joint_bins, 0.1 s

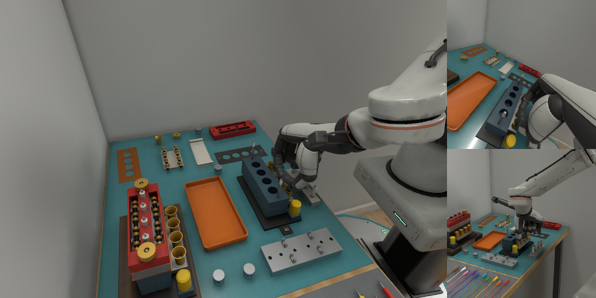R joints -27 0 124 -67 80 112, 507 52 58, 19 -1 -98, 15 -99 4, 0, tips 24 58 153, 27 73 156, 10 63 90, -14 59 80, -31 59 73. Torso joints 414. Base. Camera 713 452 462, -13 -80 -59, -99 15 1

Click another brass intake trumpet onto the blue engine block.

128 128 128 128 128 128 0 128 128 128 128 128 128 128 128 128 128 129 127 128 129 127 128 128 128 128
